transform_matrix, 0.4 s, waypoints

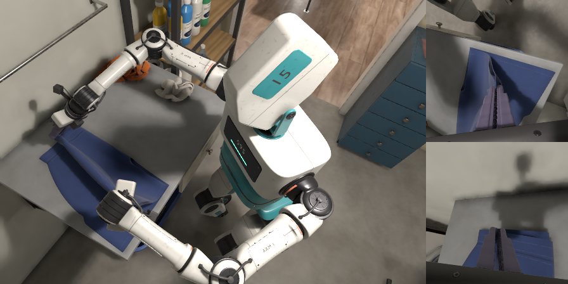R 666 -423 251, 58 -21 -79, -75 -52 -41, 8. L 499 -31 315, -13 -37 -92, 50 78 -38, 3. Base. Camera 505 339 1201, -33 -45 -83, -89 44 12
right matrix: 0.326 -0.749 0.577 0.666 -0.829 -0.520 -0.206 -0.423 0.455 -0.411 -0.790 0.251; gripper: 0.008
left matrix: -0.855 0.502 -0.131 0.499 0.512 0.777 -0.367 -0.031 -0.082 -0.381 -0.921 0.315; gripper: 0.003
base: 0.000 0.000 0.000

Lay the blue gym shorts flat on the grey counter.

right matrix: 0.322 -0.767 0.556 0.678 -0.844 -0.498 -0.198 -0.415 0.429 -0.405 -0.807 0.234; gripper: 0.007
left matrix: -0.887 0.443 -0.130 0.526 0.458 0.814 -0.357 -0.012 -0.052 -0.376 -0.925 0.278; gripper: 0.000
